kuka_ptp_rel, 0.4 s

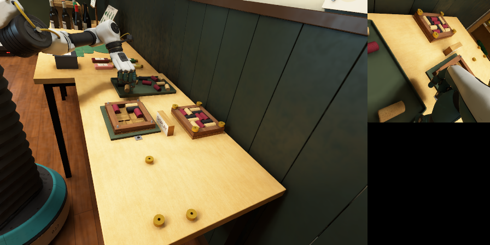R joints 3 30 85 -1 -100 109, 331 -516 63, 3 8 -100, -40 -91 -8, 38, tips 15 10 124, 14 84 125, 6 44 74, -10 41 65, -22 39 60. Torso joints 442. Base. Camera -444 -896 430, 84 10 -53, 21 -97 15

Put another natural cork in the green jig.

PTP_REL {A1 15.86, A2 -9.64, A3 -18.79, A4 -15.28, A5 13.47, A6 -16.22}
GRIP(38.1)
